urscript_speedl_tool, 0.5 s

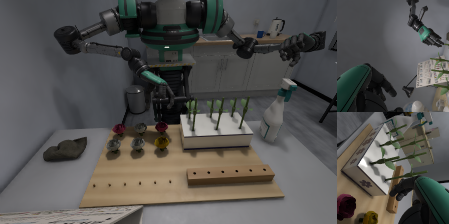R -47 315 537, -3 88 -47, 99 -3 -12, 68, tips 15 5 124, 24 89 126, 6 89 125, -10 40 66, -22 39 59. L 432 163 578, -45 45 -77, 83 53 -17, 10, tips 15 -29 124, 15 -65 125, 6 -43 74, -10 -40 66, -22 -39 59. Base. Camera 1272, -1 54 84, 100 3 0

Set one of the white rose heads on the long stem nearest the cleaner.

speedl(in_tool([-0.076, -0.134, 0.148, 0.13, 0.08, 0.14]), a=5) # right
rq_move(74) # right
set_thumb([0.000, 0.000, 0.000]) # right
set_index([0.000, 0.000, 0.000]) # right
set_middle([0.000, 0.000, 0.000]) # right
set_ring([0.000, 0.000, 0.000]) # right
set_little([0.000, 0.000, 0.000]) # right
speedl(in_tool([0.000, 0.000, 0.000, 0.00, 0.00, 0.00]), a=5) # left
rq_move(229) # left
set_thumb([0.000, 0.000, 0.000]) # left
set_index([0.000, 0.000, 0.000]) # left
set_middle([0.000, 0.000, 0.000]) # left
set_ring([0.000, 0.000, 0.000]) # left
set_little([0.000, 0.000, 0.000]) # left
set_base([0.000, 0.000, 0.000])
